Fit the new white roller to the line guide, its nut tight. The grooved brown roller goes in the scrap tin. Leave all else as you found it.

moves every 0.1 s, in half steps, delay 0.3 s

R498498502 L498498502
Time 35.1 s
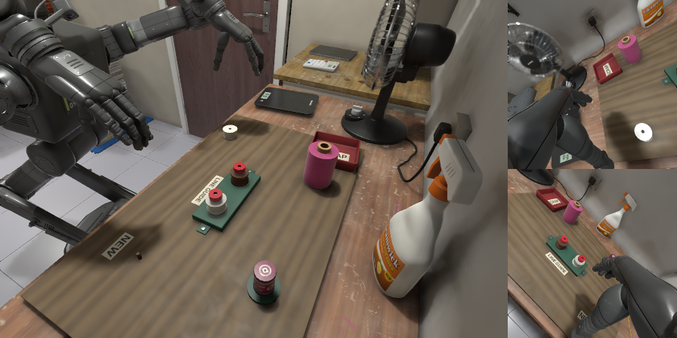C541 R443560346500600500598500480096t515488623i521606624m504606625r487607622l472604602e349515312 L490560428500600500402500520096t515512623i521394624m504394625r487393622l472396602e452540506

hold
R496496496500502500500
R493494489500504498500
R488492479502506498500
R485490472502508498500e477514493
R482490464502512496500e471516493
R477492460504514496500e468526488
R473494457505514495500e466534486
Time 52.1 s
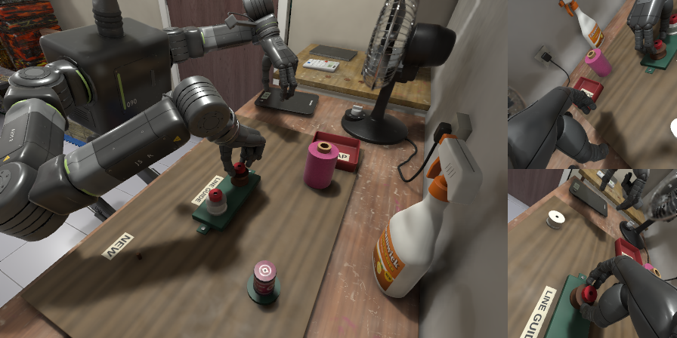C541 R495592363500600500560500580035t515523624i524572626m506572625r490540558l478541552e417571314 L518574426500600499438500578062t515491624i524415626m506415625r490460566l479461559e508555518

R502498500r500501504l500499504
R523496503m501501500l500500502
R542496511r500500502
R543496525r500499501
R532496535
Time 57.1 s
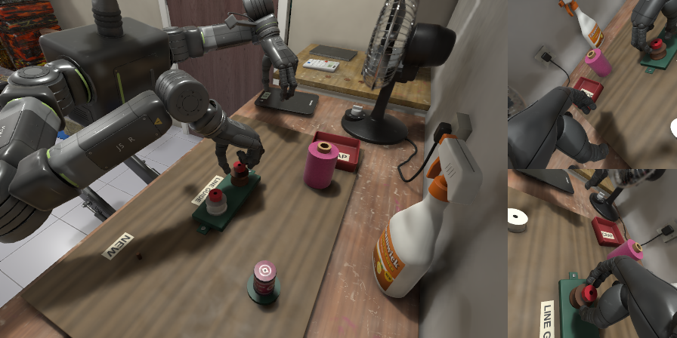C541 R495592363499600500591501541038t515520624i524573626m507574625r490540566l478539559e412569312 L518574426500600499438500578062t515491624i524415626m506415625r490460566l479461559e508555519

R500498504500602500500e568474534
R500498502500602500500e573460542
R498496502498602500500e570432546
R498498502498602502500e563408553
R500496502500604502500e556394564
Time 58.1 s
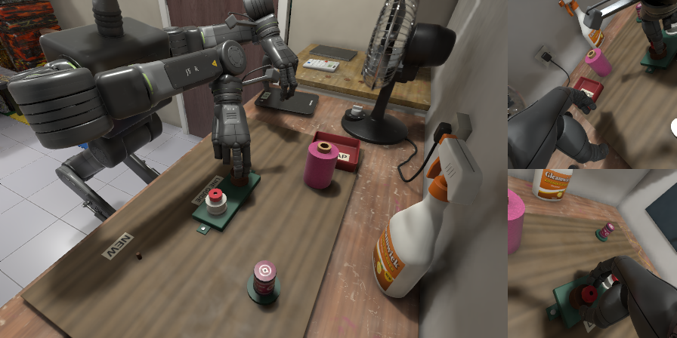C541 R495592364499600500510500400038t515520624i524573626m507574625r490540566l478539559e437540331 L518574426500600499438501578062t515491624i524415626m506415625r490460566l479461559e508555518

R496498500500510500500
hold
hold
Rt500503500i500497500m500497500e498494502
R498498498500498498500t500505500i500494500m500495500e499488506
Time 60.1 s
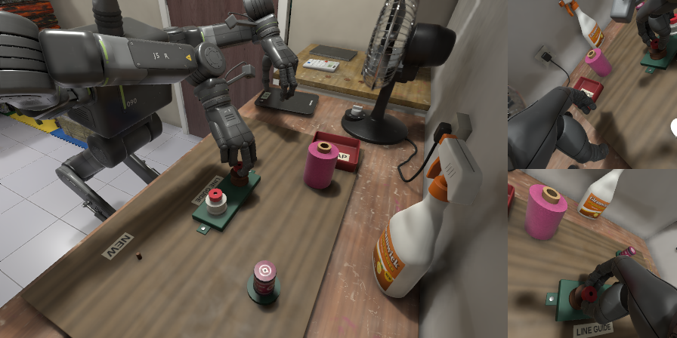C541 R495592364499600500569500427020t515529624i524564626m506565625r490540561l479539555e425524330 L518574426500600499438501578061t515491624i524415626m506415625r490460566l479461559e508555519

R496498498502410500500l500501498
R498498498500414500500
R498498498502416500500
R498498498502418500500r500501499l500501499
R498498498502418500500
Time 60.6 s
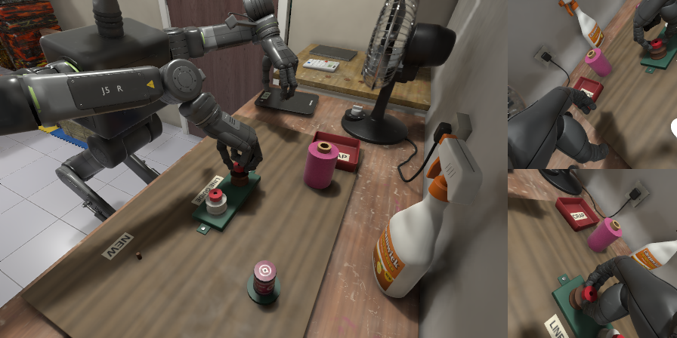C541 R495592364500600499599500510020t515529624i524564626m506565625r490541557l479540552e408535315 L518574426500600499438500578061t515491624i524415626m506415625r490460566l479461559e508555519

R498498498500416502500
R498498498500410502500r499502499
R498496500500402502500
R498496500502396502500e581522535
R498496500502392502500
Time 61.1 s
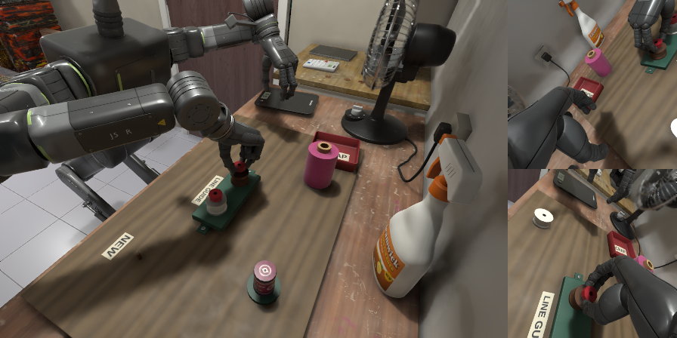C541 R495592364501600499563501578020t515529624i524564626m506565625r490542556l478541551e410547312 L518574426500600499438501578061t515491624i524415626m506415625r490460566l479461559e508555519

R498494500500392500500
R498494500500392500500e590500566
R498494500500402500500
R498492500498422500500e557488556
R498492500498450500500e535484538
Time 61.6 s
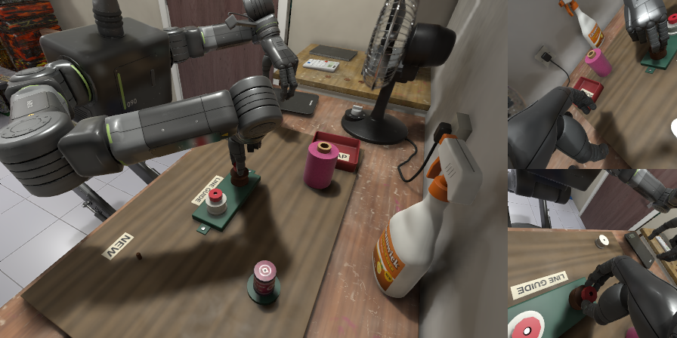C541 R496591363501600500470500596020t515529624i524564626m506565625r490543556l478541551e430554322 L518574426500600500438500578061t515491624i524415626m506415625r490460566l479461559e508555519

R498492500500476500500e521488522
Re509494509
hold
hold
R496496500t500508498i499494498m500496498
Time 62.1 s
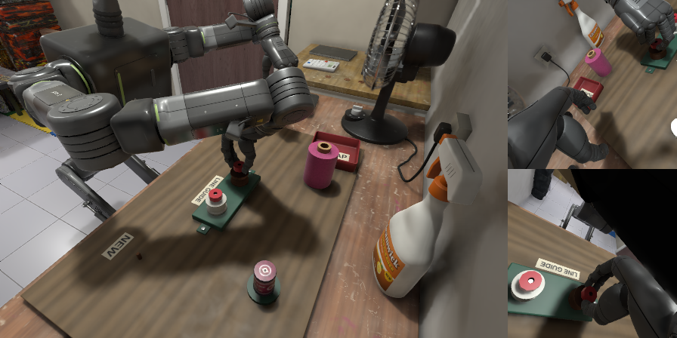C541 R496591363500600501427499569020t515529624i524564626m506565625r490543556l478541551e443551333 L518574426500600499438500578061t515491624i524415626m506415625r490460566l479461559e508554519

R496498500498502500500t500501500i500499500m500499500
R498498500498506500500t500499500i500501500m500501500
R498498500500510500500t500499500i500502500m500502500
R498500500502518500500t500499500i500502500m500502500
R498500500500530500500t500498500i500503500m500503500
R496498498500552500500t500494500i500508500m500506500r500499502l500499501
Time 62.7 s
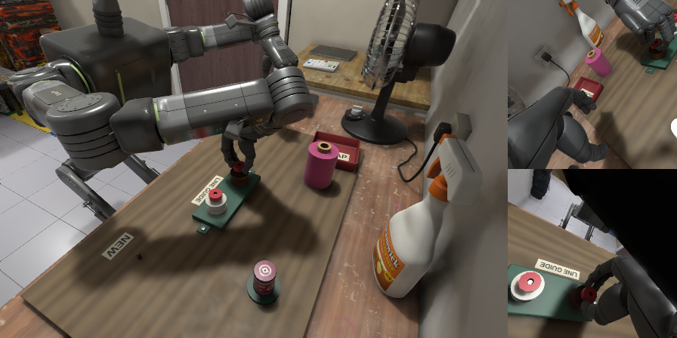C541 R496591364500600500429500570023t515527624i524565626m506565626r490543556l478541551e442551333 L518574426500600499438501578061t515491624i524415626m506415625r490460566l479461559e508554519

R496498498500572500500r500498506l501498505e448500454
R496498498500588500500i500504500r500499505l500499504
R496498498500600498500r500499503l500499503e419492443
R496498498500604498500m500501500r500500502l500500502
R496496500500606498500r500500502
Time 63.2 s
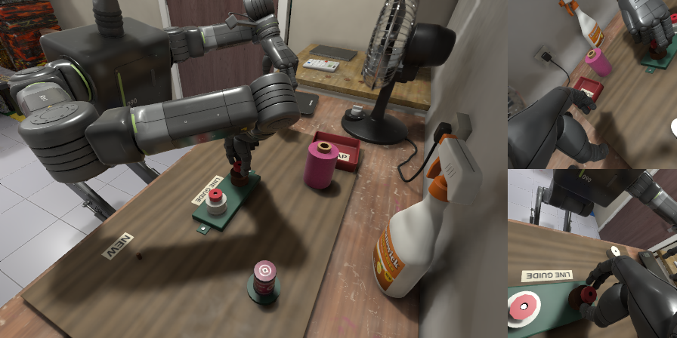C541 R496591364500600500461500592035t515522624i524572626m506572625r490542558l478540553e435552326 L518575426500600499438500578061t515491624i524415626m506415625r490460566l479461559e508555519

R498498502500604498500r500500502l501500502e422472469
R498498502502602498500r500500502e434448484
R496498502502592498500r500500502l501500502
R496496502502584500500r500500502
R498496502500578500500l500500502e485448512
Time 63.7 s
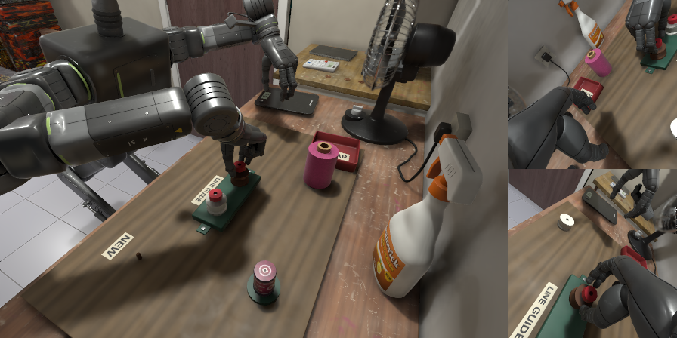C541 R495592363500600499553501585038t515521624i524573626m506573625r490541563l478540557e413547314 L518574426500600499438500578061t515491624i524415626m506415625r490460566l479461559e508555519

R498498502500578500500r500499501
R498498502500578500500r500499501
R498498500500584500500e534488518
R500496502500592500500
R500498502500602500500
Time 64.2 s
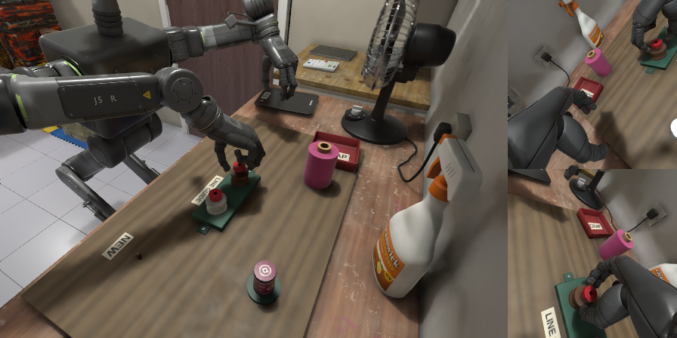C541 R495591364500600500598500522038t515521624i524573626m506573625r490541565l478539560e406533315 L518574426500600499438501578061t515491624i524415626m506415625r490460566l479461559e508554519

R500498502500604500500e575462560
R500498502500606500500
R500498500498608500500e579472573
R498496500498606502500e574472580
R498496502500608502500
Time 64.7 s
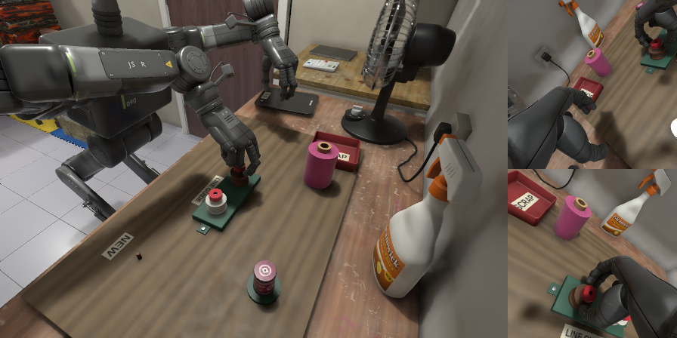C541 R495592364500600500579501439038t515521624i524573626m506573625r490540566l478539560e419526325 L518574426500600500438500578061t515491624i524415626m506415625r490460566l479461559e508555519

R498498502500598500500e557504558
R498500500500576500500
R498498500500550500500
R496498500500524502500
hold
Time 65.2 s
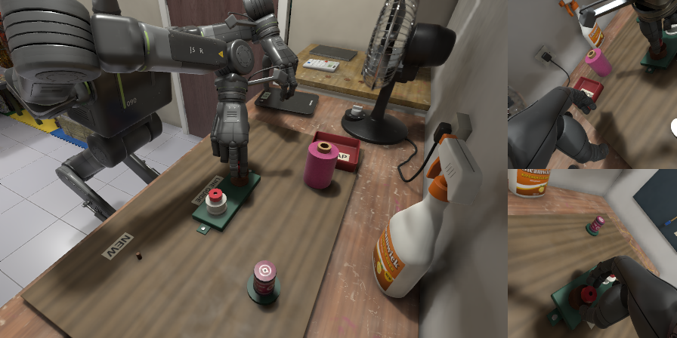C541 R496591364500600500494500400038t515521624i524573626m506573625r490540566l478539560e437522343 L518574426500600499438501578061t515491624i524415626m506415625r490460566l479461559e508554519

hold
hold
R498500498t500504500i500493500m500495500
R498500498500498498500
Rt500504501i500493500m500495500
R498496498500496500500t500504501i500493500m500495500
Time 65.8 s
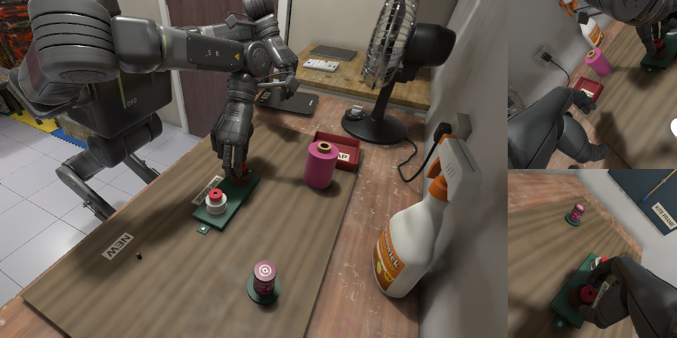C541 R495591364499600500471500404038t515521624i524573626m506573625r490540566l478539560e441523346 L518574426500600499438501578061t515491624i524415626m506415625r490460566l479461559e508554519

R498496498500494500500t500504500i500498499m500495500
R498498500502490500500t500506499m500494500
R498498502502482500500t500506499m500499499
R498498500500472500500t500506499i499493499m500497499r500500499l501500499
R498498500500456500500t500510497i498490498m500494497r500500497l501500497e478490482
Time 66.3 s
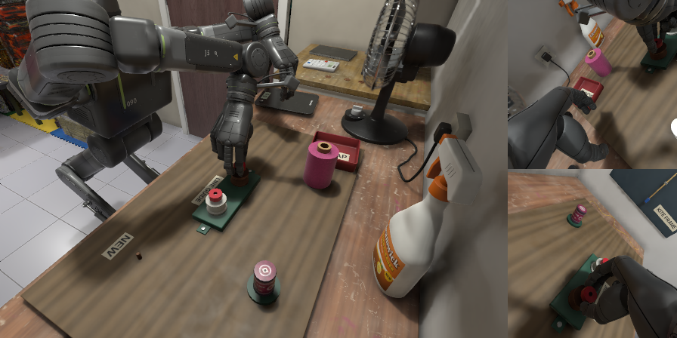C541 R495591364500600500474500403024t515527625i524565626m506566626r490540566l478539560e440523345 L518574426500600499438501578061t515491624i524415626m506415625r490460566l479461559e508554519

R498498500500438498500t500511497i498490498m500493497
R496498500500416498500r500500497l501500497
R496496500500400500500t501512497m500493498r500500497l501500498e439500441
R496498500500396500500t501514496i499491497m500492497l500500498
R496498500500396500500t501516495i499490497r500500497l500500498e425524430
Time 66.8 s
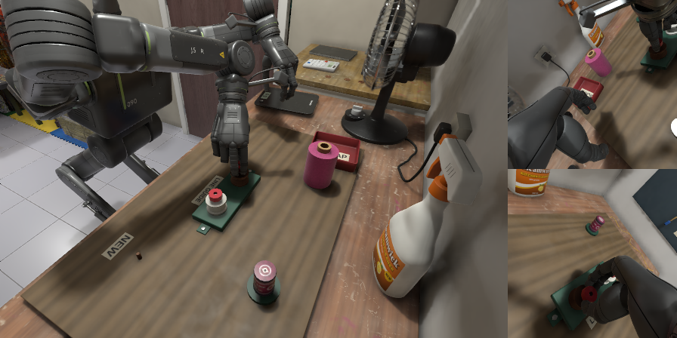C541 R496592364500600500508500400021t515529624i524564626m506565625r490540564l479539557e435522341 L518575426500600499438500578061t515491624i524415626m506415625r490460566l479461559e508555519

R496498500502394500500i499489497m499491497l500500498
R496498500502394500500r500501497l500501498e424542438
R496498500502402500500l500501498
R496498500500410500500
R498498498502416500500m500491496r500501498l500501498
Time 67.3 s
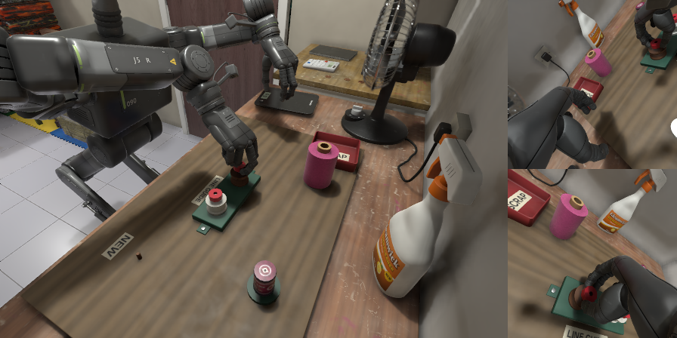C541 R495592364499600500587500451020t515530624i525564626m506565625r490540560l479540554e417526323 L518574426500600499438500578061t515491624i524415626m506415625r490460566l479461559e508554519

R498498498502420500500
R498498498502422500500e504564481 Le500500500
R498498498502418502500r499502499
R498500498500416502500
R498500498500412500500
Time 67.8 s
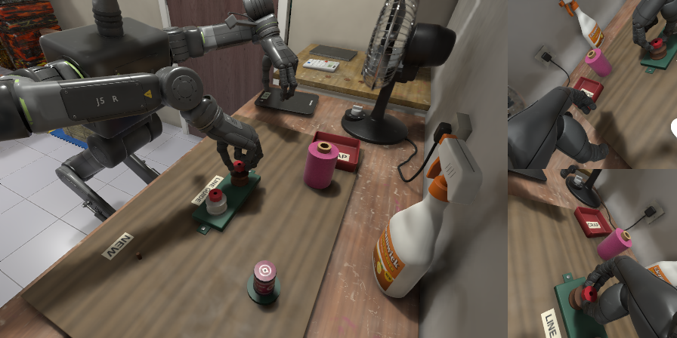C541 R495591364500600499595500533019t514530624i525563626m506564625r490541556l478541551e406538314 L518574426500600499438501578061t515491624i524415626m506415625r490460566l479461559e508555519

R498500498500402500500
R498498498500396500500
R498498498500394500500e590512546
R500496500500392500500t503516496i497490497m500492497
R500496500498394500500
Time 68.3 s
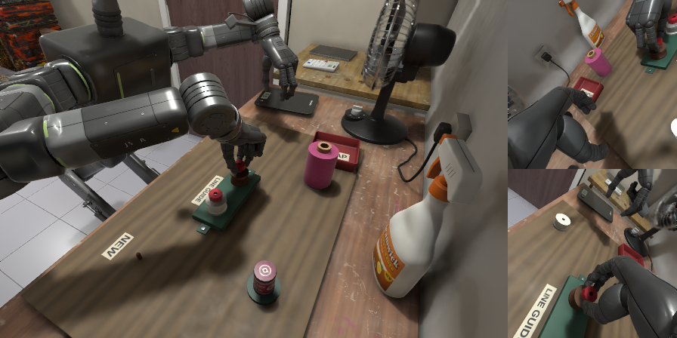C541 R495591364500600500541500591019t514530624i525563626m506564625r490543556l478541551e416551314 L518574426500600499438501578061t515491624i524415626m506415625r490460566l479461559e508554519

R498496500498400500500e578494565
R498496500500422500500
R498496500500444500500e537484540
R498496500498472500500
hold
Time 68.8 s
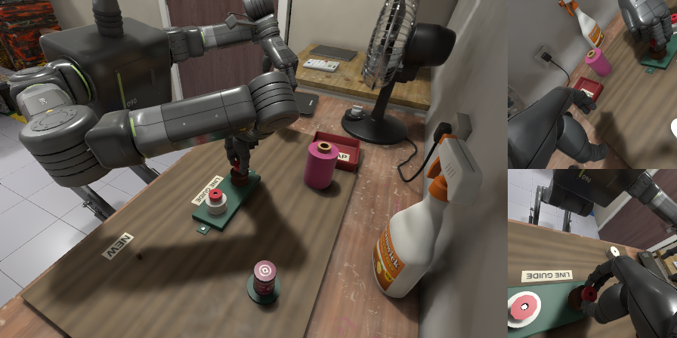C541 R496591363501600500447500585020t515529624i524564626m506564625r490543556l478541551e438553329 L518574426500600500438500578061t515491624i524415626m506415625r490460566l479461559e508555519

hold
hold
R498490500
R498480500
R498470500e499480506
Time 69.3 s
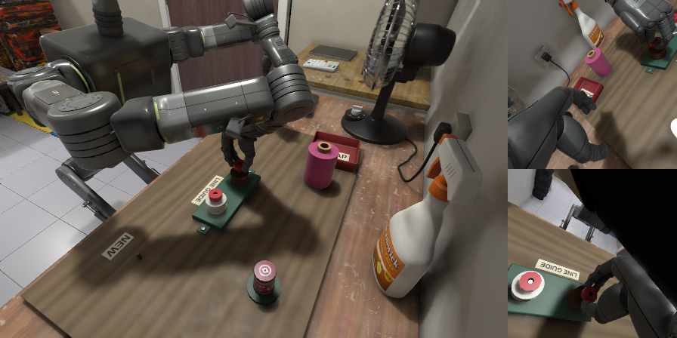C541 R496590363500600500427500569020t515529625i524563626m506564625r490543556l478541551e443551334 L518574426500600499438501578061t515491624i524415626m506415625r490460566l479461559e508554519

R494464497e499466506
R484452482e486450500
R471448461e471438491 L496498496
R455462439e453450473 L490498485
R443484422e443468460 L484498468
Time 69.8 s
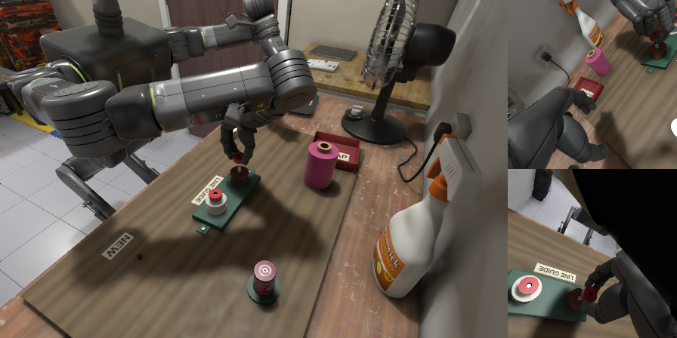C541 R495584363500600500427500569020t515529625i524563626m506564625r490543556l478541551e443546335 L518574426500600499438500578061t515491624i524415626m506415625r490460566l479461559e508555519

R438498415e441478461 L479500442
R438498415e440474467 L473500425
R438498415t501516495e441470475 L468502415
R438494419e446464484 L466500411
R438494419e449462492 L463502410
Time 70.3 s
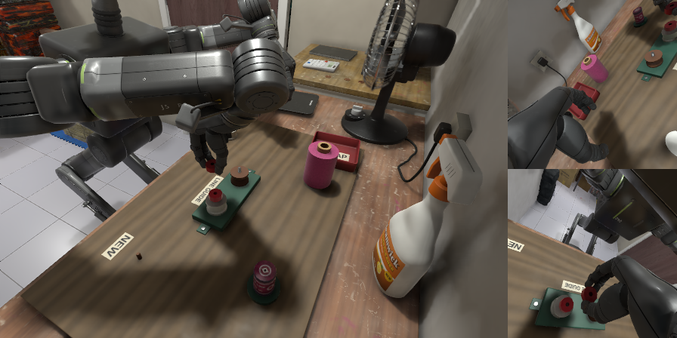C541 R482578344501600500427500569020t515529625i524563626m506564625r490543556l478541551e429535327 L514575417500600500438500578061t515491624i524415626m506415625r490460566l479461559e510553512

R438496419e457468495 L463502410
R440496420e466470500 L465502409
R447496428e475470507 L468502411
R457494445e485478506 L468502411
R470498465e488494499 L466502413
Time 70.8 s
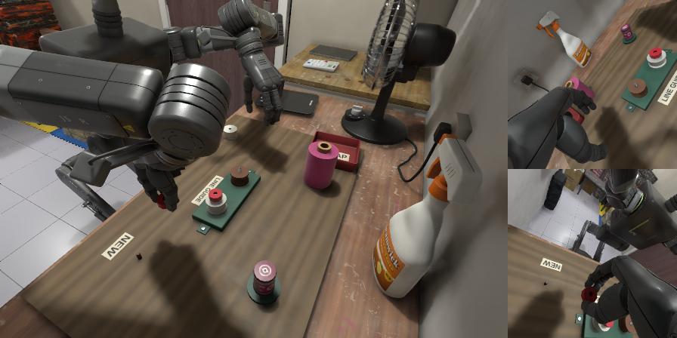C541 R466577321501600501427500569020t515529624i524563626m506564625r490543556l478541551e413525322 L505576392500600500438500578061t515491624i524415626m506415625r490460566l479461559e513550487

R484500486498500500500e494502497 L468510419
L474520429
R500496504 L483526458
L492528487
L498518500
